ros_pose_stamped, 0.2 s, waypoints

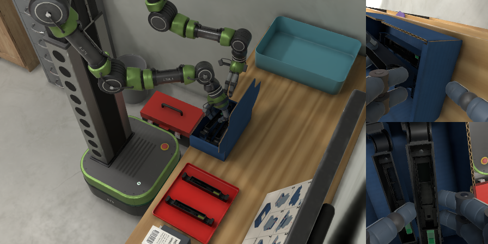R 530 29 95, -4 -1 -100, -99 14 4, 19, tips 0 -18 146, 12 18 146, -12 18 146. L 518 179 89, 8 -70 -71, -8 70 -71, 39, tips 0 29 145, 12 -28 146, -12 -28 147. Base. Camera 1010 -932 1522, -33 49 -80, 86 50 -5
right_pose: {position: {x: 0.5299, y: 0.0291, z: 0.0946}, orientation: {x: 0.654, y: -0.756, z: -0.009, w: 0.020}}
right_gripper: {position: 0.0195}
right_thumb: {thumb_x: 0.0000, thumb_y: -0.0184, thumb_z: 0.1455}
right_index: {index_x: 0.0115, index_y: 0.0181, index_z: 0.1462}
right_middle: {middle_x: -0.0115, middle_y: 0.0183, middle_z: 0.1464}
left_pose: {position: {x: 0.5178, y: 0.1787, z: 0.0891}, orientation: {x: -0.052, y: 0.922, z: -0.382, w: 0.019}}
left_gripper: {position: 0.0392}
left_thumb: {thumb_x: 0.0000, thumb_y: 0.0285, thumb_z: 0.1451}
left_index: {index_x: 0.0115, index_y: -0.0280, index_z: 0.1465}
left_middle: {middle_x: -0.0115, middle_y: -0.0276, middle_z: 0.1466}
base: {forward: 0.0000, left: 0.0000, turn_left: 0.000}

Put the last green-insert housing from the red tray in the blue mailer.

right_pose: {position: {x: 0.5296, y: 0.0318, z: 0.0638}, orientation: {x: 0.700, y: -0.714, z: -0.014, w: 0.011}}
right_gripper: {position: 0.0043}
right_thumb: {thumb_x: 0.0000, thumb_y: -0.0097, thumb_z: 0.1429}
right_index: {index_x: 0.0115, index_y: 0.0109, index_z: 0.1443}
right_middle: {middle_x: -0.0115, middle_y: 0.0099, middle_z: 0.1437}
left_pose: {position: {x: 0.5178, y: 0.1783, z: 0.0892}, orientation: {x: -0.052, y: 0.923, z: -0.382, w: 0.022}}
left_gripper: {position: 0.0396}
left_thumb: {thumb_x: 0.0000, thumb_y: 0.0286, thumb_z: 0.1450}
left_index: {index_x: 0.0115, index_y: -0.0274, index_z: 0.1464}
left_middle: {middle_x: -0.0115, middle_y: -0.0281, middle_z: 0.1465}
base: {forward: 0.0000, left: 0.0001, turn_left: 0.000}
